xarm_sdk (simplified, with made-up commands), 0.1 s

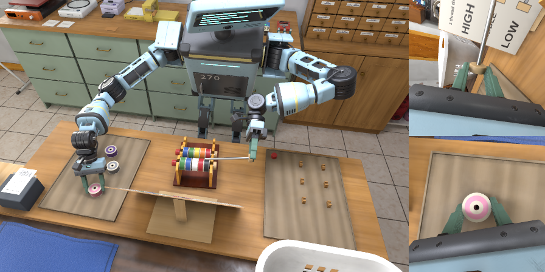R 694 -430 30, 48 15 -86, 32 -95 1, 51. L 578 168 205, 91 -1 -40, -40 -7 -91, 30. Base. Camera 1198 96 955, -68 -11 -73, -16 99 0
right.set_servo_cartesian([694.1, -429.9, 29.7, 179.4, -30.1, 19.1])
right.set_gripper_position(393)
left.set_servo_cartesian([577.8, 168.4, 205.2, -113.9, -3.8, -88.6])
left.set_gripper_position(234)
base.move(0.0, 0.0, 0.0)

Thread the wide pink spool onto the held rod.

right.set_servo_cartesian([694.1, -429.9, 35.7, 179.4, -30.1, 19.1])
right.set_gripper_position(315)
left.set_servo_cartesian([577.7, 168.4, 205.4, -113.9, -3.9, -88.6])
left.set_gripper_position(1)
base.move(0.0, -0.1, 0.0)
